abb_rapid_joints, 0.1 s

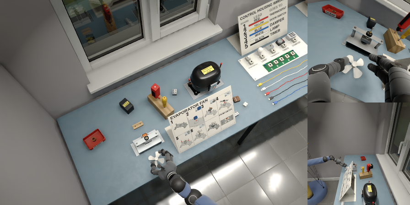R joints -33 -1 38 120 7 -46 93, 331 -726 86, 44 -65 -62, -66 -70 28, 54, tips 0 -39 177, 15 37 178, -15 37 178. Torso joints 940. Base. Camera 272 -321 1642, 6 -44 -89, -100 -4 -4
MoveAbsJ [-32.6,-0.5,38.0,120.1,7.5,-46.1,92.6], vmax, fine, tool0;
g_MoveTo 53.9;
Set_thumb [0.0,-38.9,176.8];
Set_index [15.2,37.5,177.8];
Set_middle [-15.2,37.5,178.0];
Set_torso [940.0];
Set_base [0.0,0.0,0.0];

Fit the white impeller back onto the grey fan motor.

MoveAbsJ [-31.8,-0.3,37.8,118.5,7.7,-45.2,92.4], vmax, fine, tool0;
g_MoveTo 34.3;
Set_thumb [0.0,-26.9,176.8];
Set_index [15.2,25.5,177.8];
Set_middle [-15.2,25.5,178.0];
